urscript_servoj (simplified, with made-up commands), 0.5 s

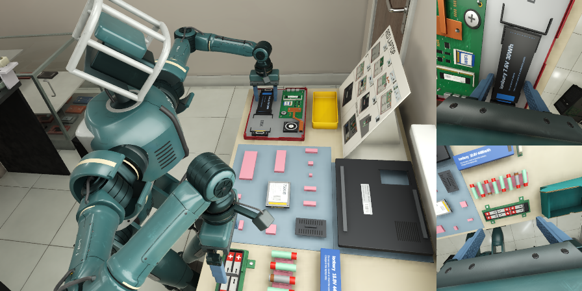R joints 114 71 -82 114 -68 115 -131, 351 -325 254, -1 0 -100, 0 -100 0, 110. L joints 88 100 -98 106 88 -81 -83, 315 522 21, 0 0 -100, -100 -1 0, 64. Torso joints 268. Base. Camera 507 -690 866, -26 71 -66, 97 21 -15
right: servoj([1.9907, 1.2337, -1.4293, 1.9879, -1.1931, 2.0003, -2.2925])
right: rq_move(0)
left: servoj([1.5420, 1.7385, -1.7068, 1.8547, 1.5311, -1.4076, -1.4435])
left: rq_move(106)
set_torso([0.268])
set_base([0.000, 0.000, 0.0000])

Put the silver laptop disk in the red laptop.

left: servoj([1.5609, 1.7471, -1.6539, 1.8703, 1.5465, -1.4774, -1.4385])
